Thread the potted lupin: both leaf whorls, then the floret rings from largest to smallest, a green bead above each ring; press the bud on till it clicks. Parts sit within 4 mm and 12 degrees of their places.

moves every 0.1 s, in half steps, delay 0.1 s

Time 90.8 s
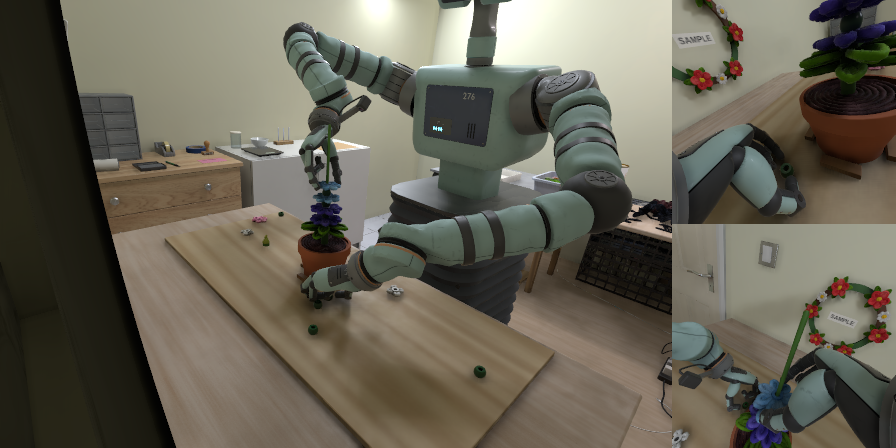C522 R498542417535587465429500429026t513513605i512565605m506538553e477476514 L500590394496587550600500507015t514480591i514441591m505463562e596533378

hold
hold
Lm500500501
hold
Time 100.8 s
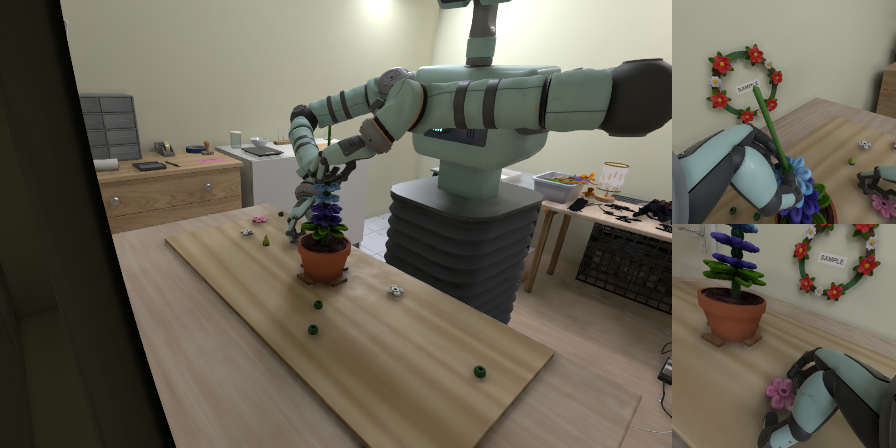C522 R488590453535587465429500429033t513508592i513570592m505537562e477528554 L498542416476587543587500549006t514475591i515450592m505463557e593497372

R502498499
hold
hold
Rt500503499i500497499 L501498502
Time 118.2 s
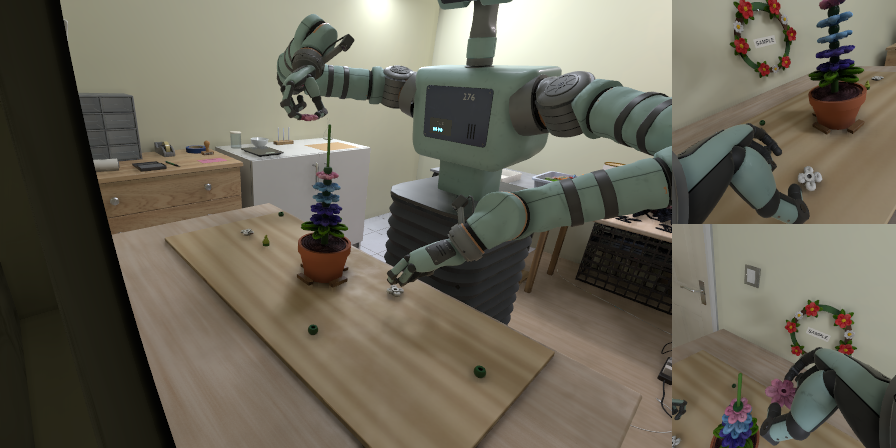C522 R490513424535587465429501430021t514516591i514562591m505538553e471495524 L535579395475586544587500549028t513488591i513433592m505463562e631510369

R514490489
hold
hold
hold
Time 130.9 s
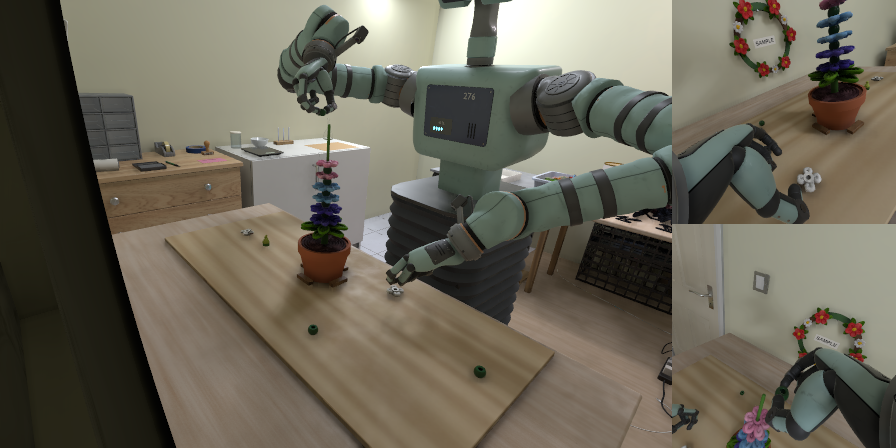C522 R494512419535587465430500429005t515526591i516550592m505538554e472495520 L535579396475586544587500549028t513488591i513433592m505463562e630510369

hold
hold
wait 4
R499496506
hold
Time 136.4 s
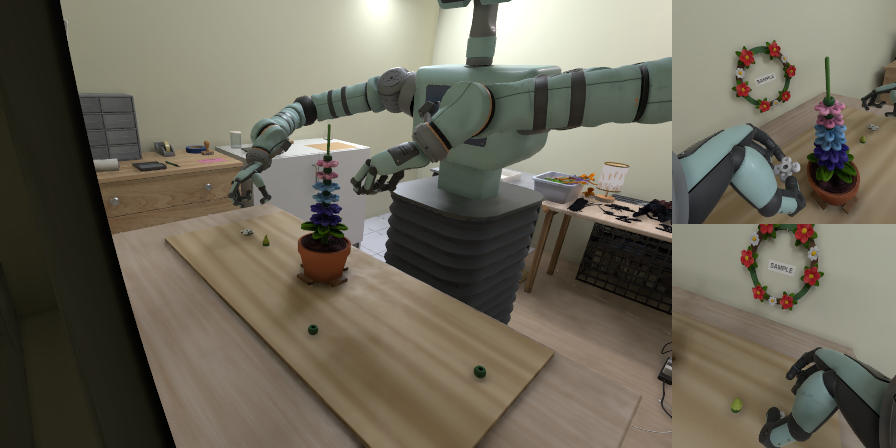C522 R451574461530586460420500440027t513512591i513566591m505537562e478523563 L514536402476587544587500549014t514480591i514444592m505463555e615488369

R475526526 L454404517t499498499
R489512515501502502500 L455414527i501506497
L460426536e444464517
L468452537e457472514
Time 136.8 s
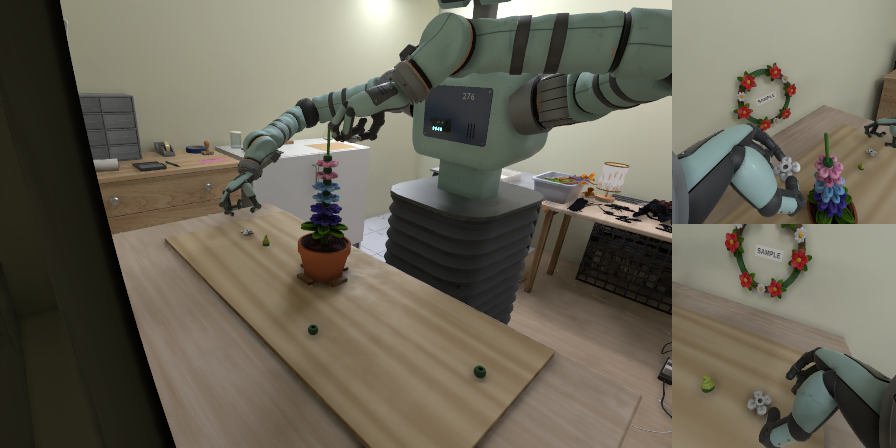C522 R445580466529587459418501442027t513512591i513566591m505537562e478524564 L504516406476587544587500548015t514480591i514444592m505462553e604479372

L481476531
L493492516i501507497
L499494506
L503498500
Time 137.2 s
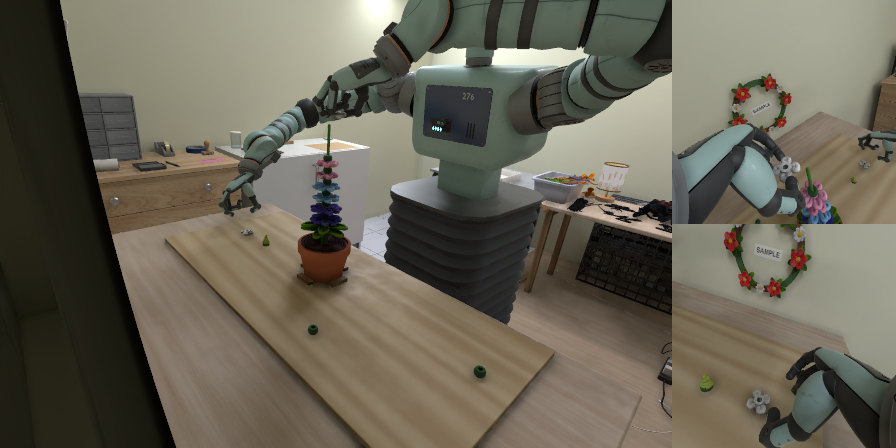C522 R445580466529587459418500442027t513512591i513566591m505537562e478524564 L500512412476587544587500549015t514480591i514444592m505462553e600477373

hold
hold
hold
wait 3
R505496496 L506498498
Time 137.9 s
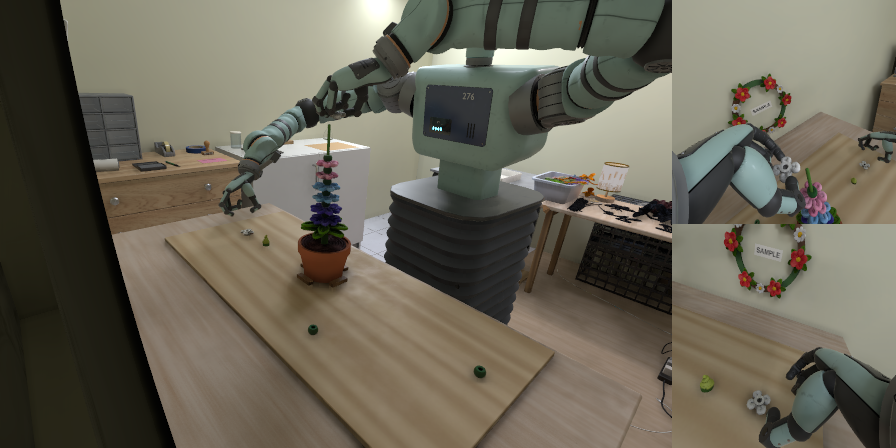C522 R445580466529587459418500442027t513512591i513566591m505537562e478524564 L500512412476587544587500549015t514480591i514444592m505462553e600477373

hold
hold
hold
L496498508
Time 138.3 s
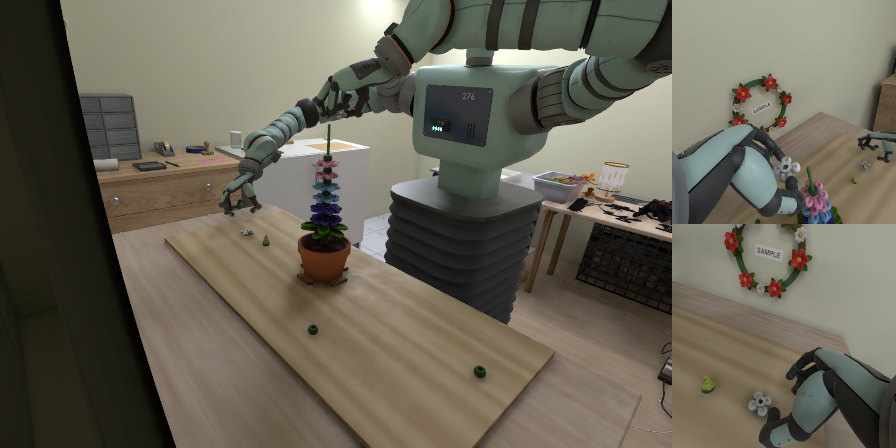C522 R446579465529587460418500442027t513512591i513566591m505537562e478524564 L501512411476587544587500549015t514480591i514444592m505462553e600477373

L493502516
L492504522
L491502523
L494502518
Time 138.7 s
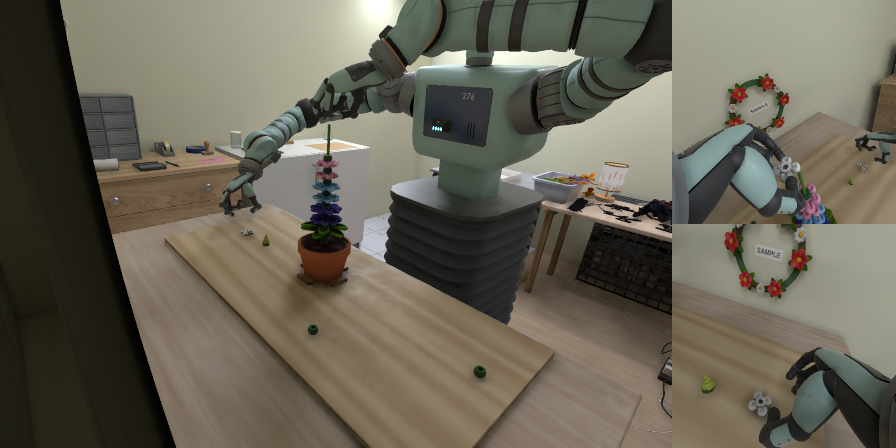C522 R446580465529587460418500442027t513512591i513566591m505537562e478524564 L498513415476587544587500549015t514480591i514444592m505462553e596477374

L498504510
L501504504
L501506502
L503510500
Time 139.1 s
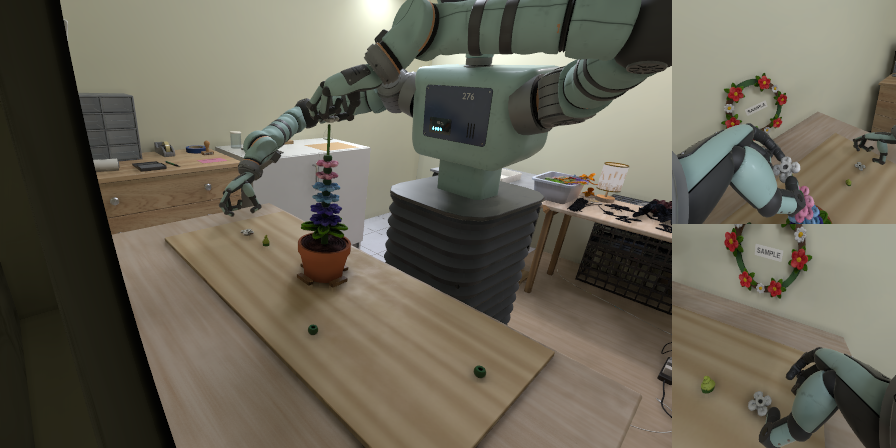C522 R446580465529587459418500442027t513512591i513566591m505537562e478524564 L497515417476587544587500549015t514480591i514444592m505462553e595478374

L503516500
L503528500
L503538500
L503540500
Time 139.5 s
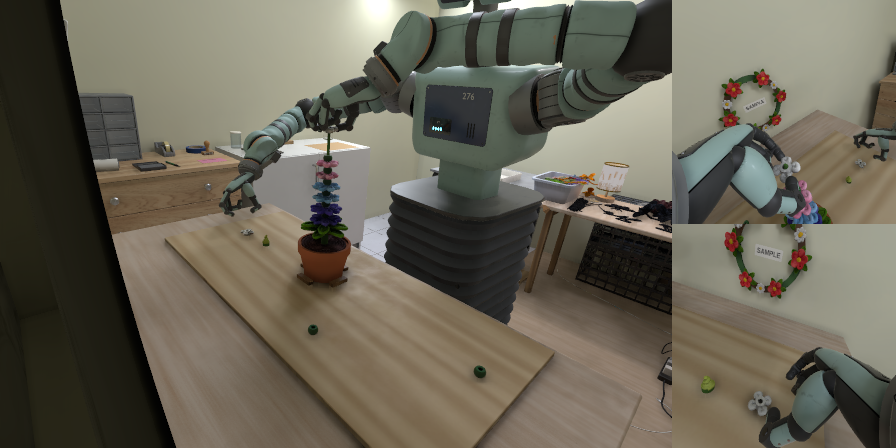C522 R446580465529587459418500442027t513512591i513566591m505537562e478524564 L497521417476587544587500549015t514480591i514444592m505462553e595481373

L503534500
L504528502
L504520502
hold
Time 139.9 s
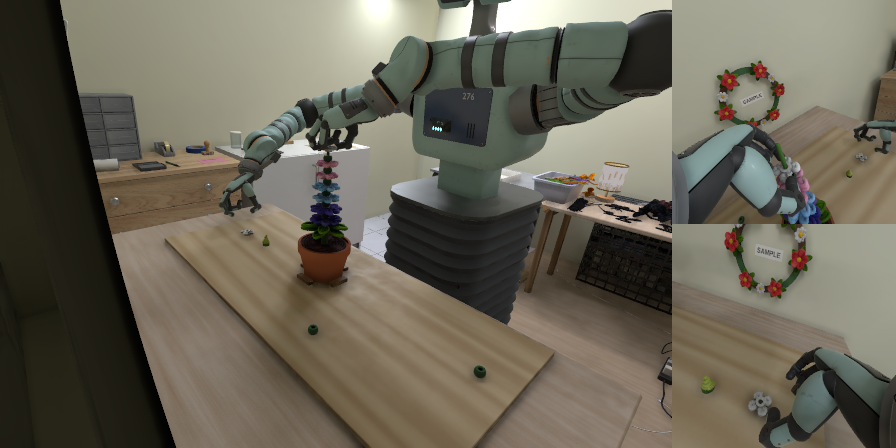C522 R446580465529587459418500442027t513512591i513566591m505537562e478524564 L497528417476587544587500549015t514480591i514444592m505462553e594485373

L503500500
hold
hold
Lt499498499i501506497
L503498500t500499499i501502499
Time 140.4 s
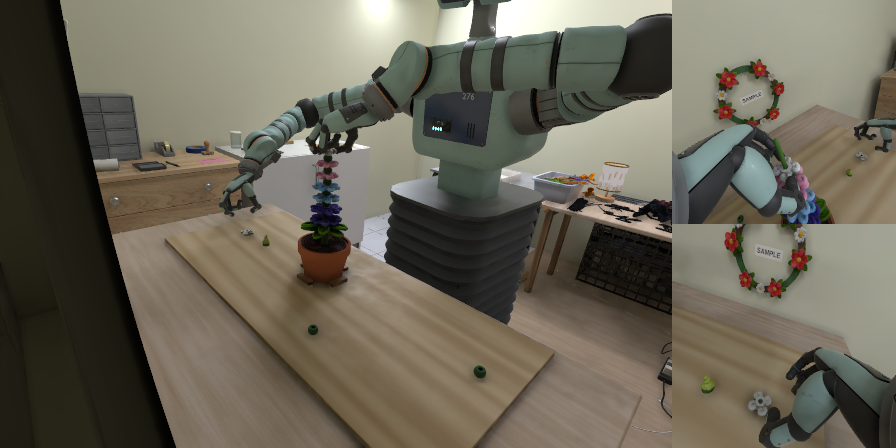C522 R446580465529587460418500442027t513512591i513566591m505537562e478524564 L497529417476587544587500549015t514480591i514444592m505462553e594486373

Lt500501500i500499500
L504498499t500502500i500499500
L510496487t500503500i500498500
L517494473t500503500i500498500
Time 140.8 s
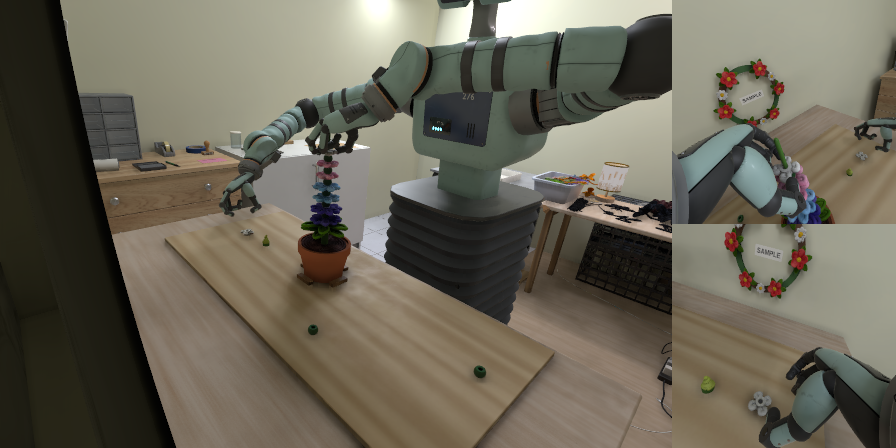C522 R446580465529587459418500442027t513512591i513566591m505537562e478524564 L498529416476587544587500549018t514482591i514442592m505462553e595486372

L526496456t499506501i499493500m500500501
L529502440t498507500i499491500m500501504
L520524437t498505499m500500505
L507548440t499502499i499496499m500500505
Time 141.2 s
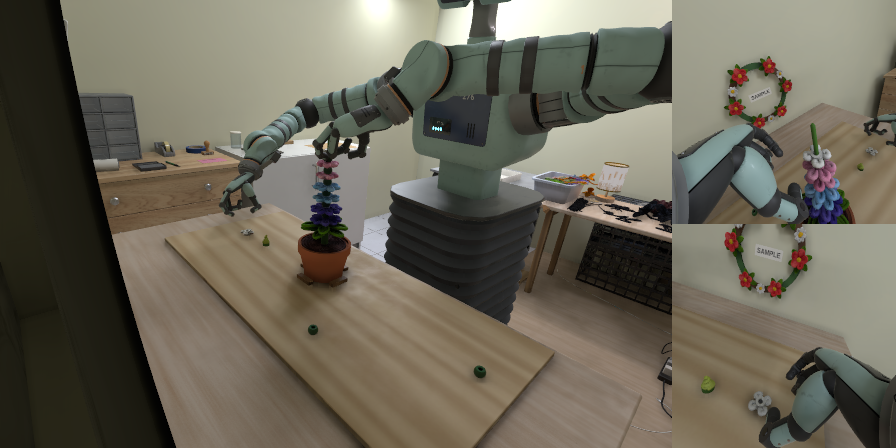C522 R446579465529587459418500442027t513512591i513566591m505537562e478524564 L503532403476586544587500548029t512489591i513433592m505463557e604487370

L497564440t501500499m500500505
L495572440m500501504
L495574440m500501503
L495574440e494538499
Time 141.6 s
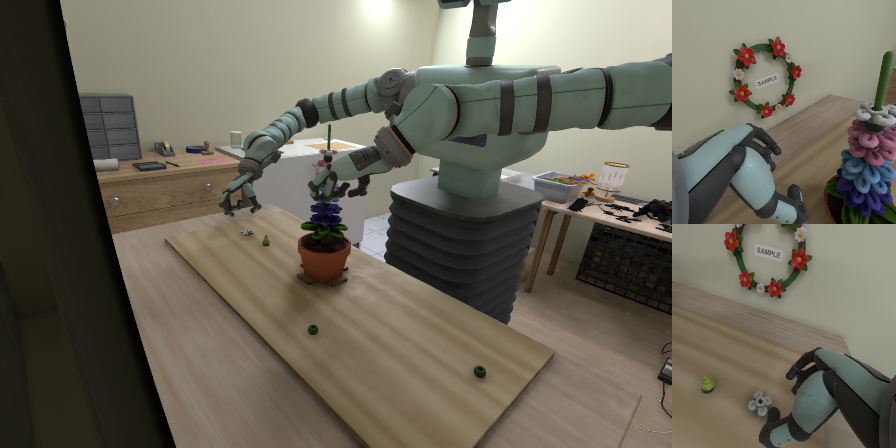C522 R446580465529587460418500442027t513512591i513566591m505537562e478524564 L501549389476586544588499548028t513489590i513432591m505464562e605496369

L495574440
L495574440
L495576440
L495574440
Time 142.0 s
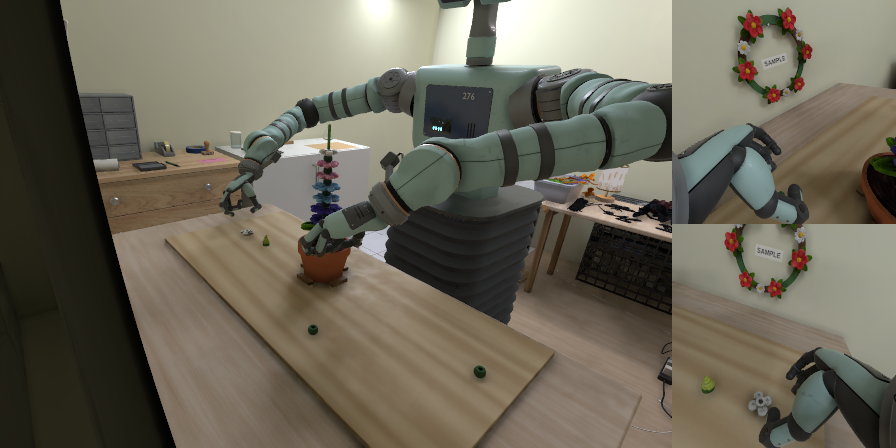C522 R446580465529587460418500442027t513512591i513566591m505537562e478524564 L499566375476586545588499548028t513489590i513432591m505464562e602506369

L494568443
L495562450
L498546463
L499528477
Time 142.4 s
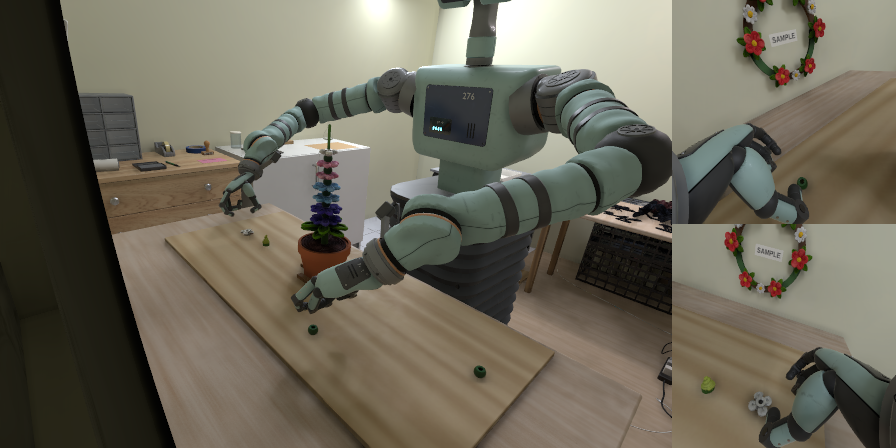C522 R446580465529587460418500442027t513512591i513566591m505537562e478524564 L498578366476586545588499548028t513489590i513432591m505464562e598519372

L501512492
hold
hold
hold
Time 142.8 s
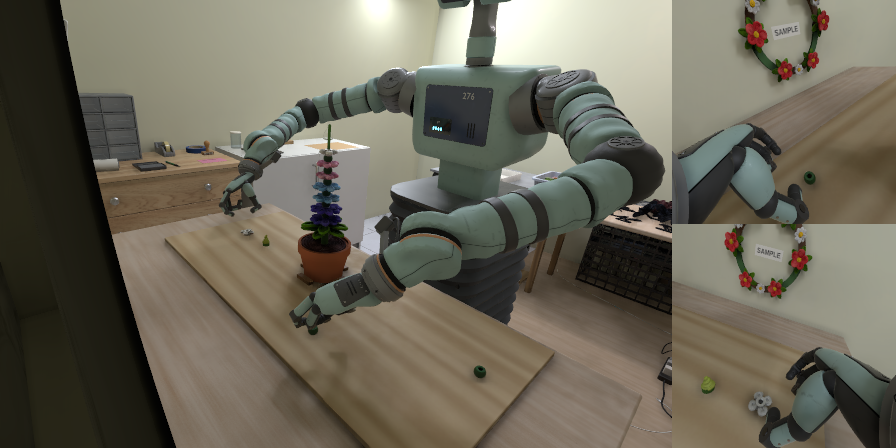C522 R446580465529587460418500442027t513512591i513566591m505537562e478524564 L498580365476586544587500549028t513489590i513432591m505464562e598520373

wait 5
L501496502
hold
hold
L498504510t500498500i500503500
L494516515t500495500i500505500
L492526519
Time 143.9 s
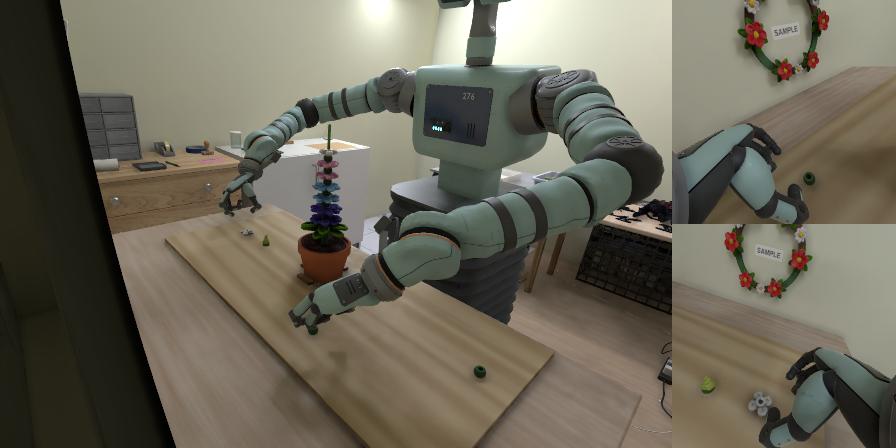C522 R446579465529587460418500442027t513512591i513566591m505537562e478524564 L497581366476586544587500548027t513488590i513433591m505464562e597521374

L491530520i501505500
L491526518t501498500i501505500
L495520512
L499516511t500499500
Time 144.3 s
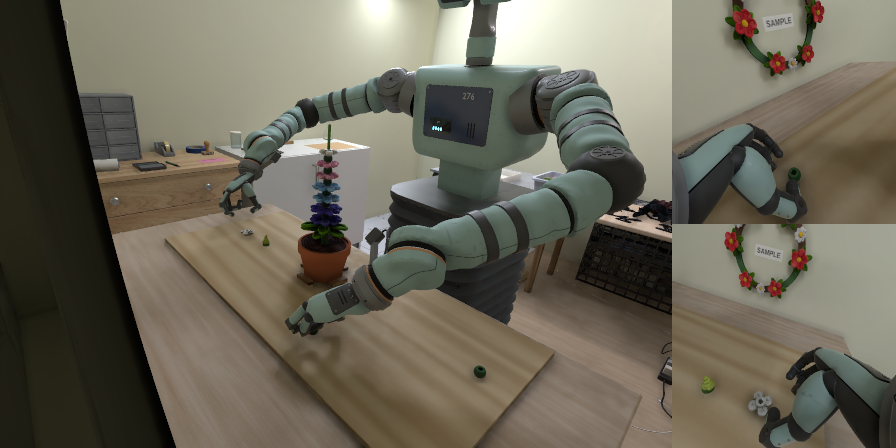C522 R446580465529587460418500442027t513512591i513566591m505537562e478524564 L495587369476586544587500549020t514484590i514439591m505464562e594525376

L501512507t500498500
L503506503t500497500
Lt500499500i500502500
Lt500497499i500505499m500500498
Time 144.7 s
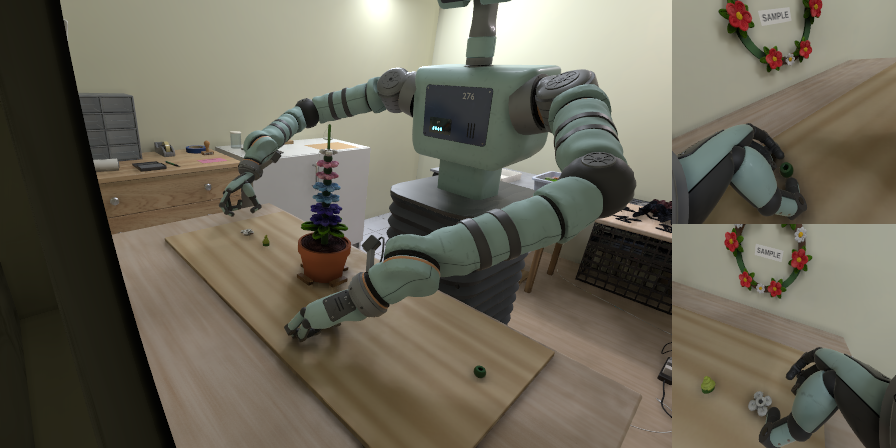C522 R446580465529587460418500442027t513512591i513566591m505537562e478524564 L495590370476586544587500549017t514481590i514441591m505464562e593527376

L501496502t501500500i500501500m500500501
Lt501499500i500499500m500500501
hold
hold
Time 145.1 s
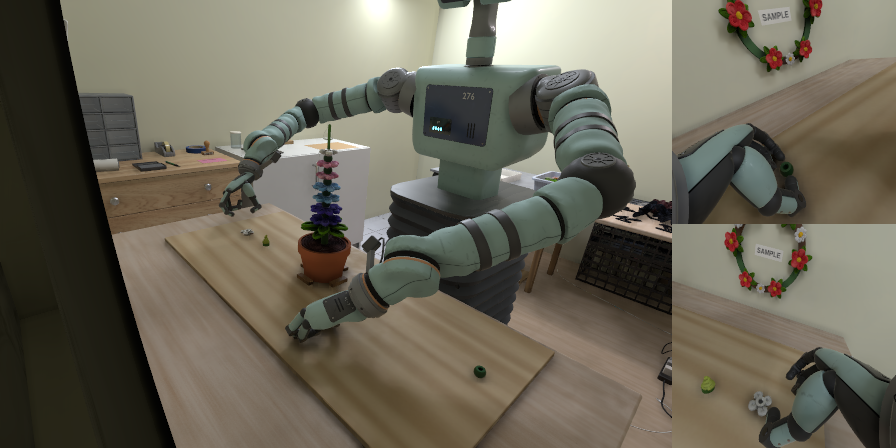C522 R446580465529587460418500442027t513512591i513566591m505537562e478524564 L495590370476586544587500549015t514480590i514443591m505464562e593527376

Lt500495500i500504500
hold
hold
Li500504500
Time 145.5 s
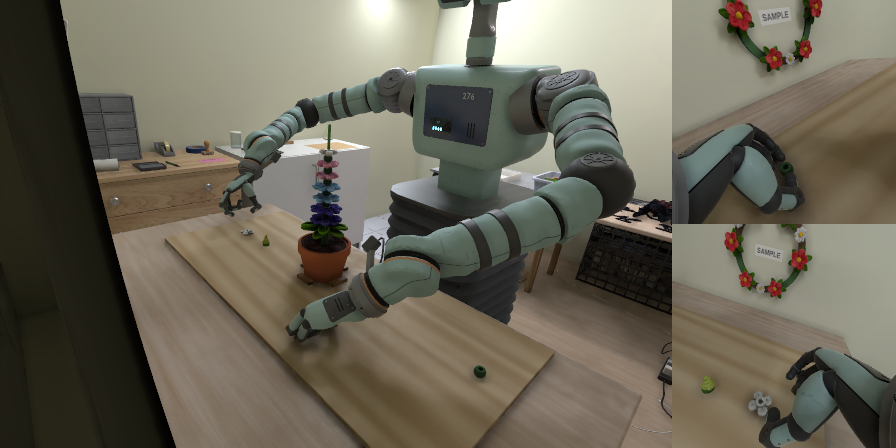C522 R446580465529587460418500442027t513512591i513566591m505537562e478524564 L494590370476586544587500549009t515476590i515445591m505464563e593527376

Lt500498500i500504500
hold
Lt500501500i500500501
Lt500500499i500502499m500500499
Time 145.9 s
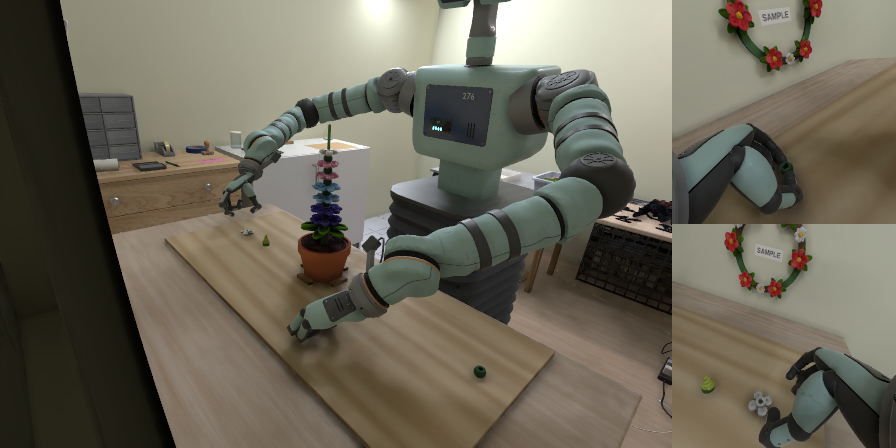C522 R446580465529587460418500442027t513512591i513566591m505537562e478524564 L494590370476586544587500549007t514475591i515448592m505464563e593527376

Lt500498498i500503498m500500497
Lt500498499
Lt501497499i501504499m500500497
Lm500500497
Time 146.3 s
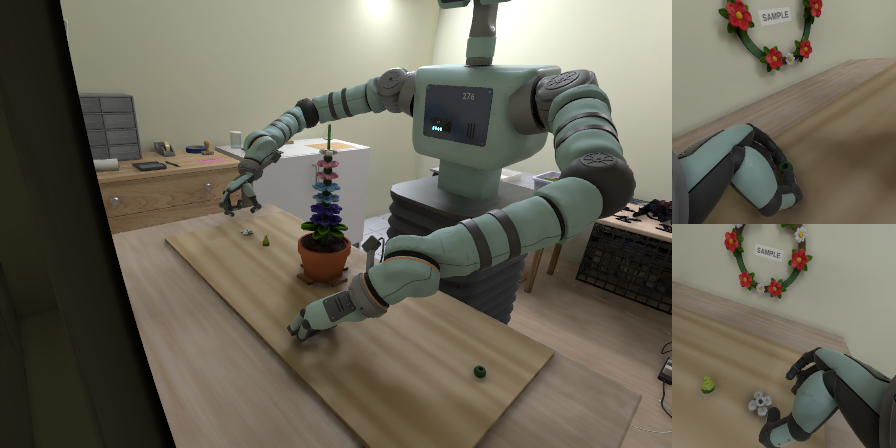C522 R446580465529587460418500442027t513512591i513566591m505537562e478524564 L495590370476586544587500549006t515475590i515449591m505464559e593527376

hold
Lt500496499m500500497
hold
Lm500500498
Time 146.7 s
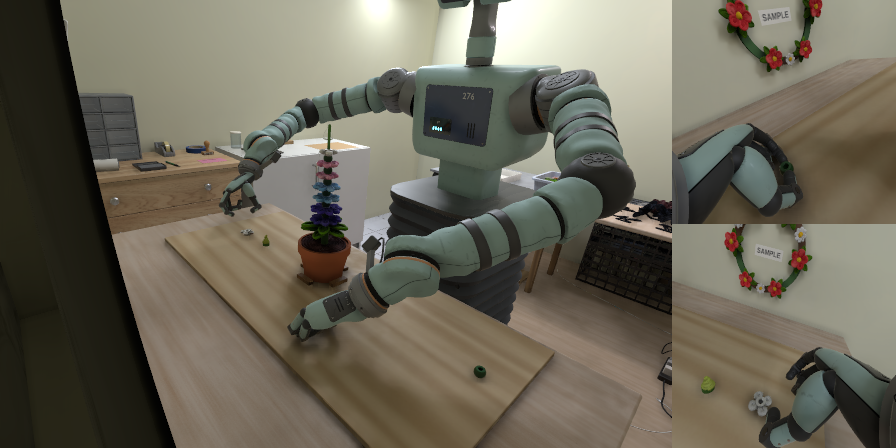C522 R446580465529587460418500442027t513512591i513566591m505537562e478524564 L495590370476586544587500549005t515474590i516450591m505464556e593527376

L501488502i500504499m500499498
L501470502
L504446507e504458483
L506422513
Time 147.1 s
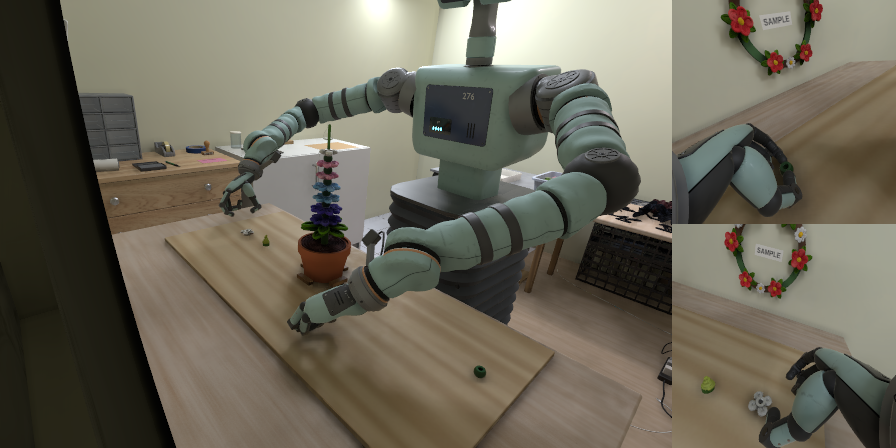C522 R446580465529587460418501442027t513512591i513566591m505537562e478524564 L495582371475586544587500549006t514474590i515450592m505463554e594522374

L506406526
L507400543
L509402555
L510404559
